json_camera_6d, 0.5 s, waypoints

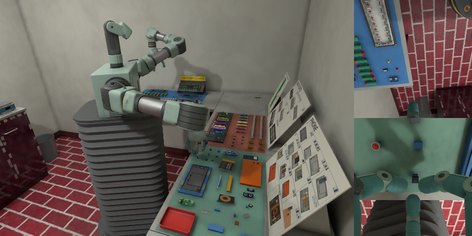R 104 180 1087, 6 91 42, -77 31 -55, 16, tips 0 -16 133, 14 8 133, -14 8 133. L -170 -383 1647, 6 91 41, 4 41 -91, 142, tips 0 82 147, 71 -41 147, -71 -41 147. Base. Camera 1450, -6 -91 -42
{"right": {"position": [0.104, 0.180, 1.087], "rotation": [0.632, 0.288, -0.719, -0.772, 0.312, -0.554], "gripper": 0.016, "thumb": [0.000, -0.016, 0.133], "index": [0.014, 0.008, 0.133], "middle": [-0.014, 0.008, 0.133]}, "left": {"position": [-0.170, -0.383, 1.647], "rotation": [0.997, -0.073, 0.016, 0.045, 0.412, -0.910], "gripper": 0.142, "thumb": [0.000, 0.082, 0.147], "index": [0.071, -0.041, 0.147], "middle": [-0.071, -0.041, 0.147]}, "base": [0.000, 0.000, 0.000]}

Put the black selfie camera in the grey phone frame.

{"right": {"position": [0.106, 0.197, 1.090], "rotation": [0.632, 0.288, -0.719, -0.772, 0.311, -0.554], "gripper": 0.016, "thumb": [0.000, -0.016, 0.133], "index": [0.014, 0.008, 0.133], "middle": [-0.014, 0.008, 0.133]}, "left": {"position": [-0.170, -0.383, 1.647], "rotation": [0.997, -0.072, 0.016, 0.044, 0.412, -0.910], "gripper": 0.142, "thumb": [0.000, 0.082, 0.147], "index": [0.071, -0.041, 0.147], "middle": [-0.071, -0.041, 0.147]}, "base": [0.000, 0.000, 0.000]}
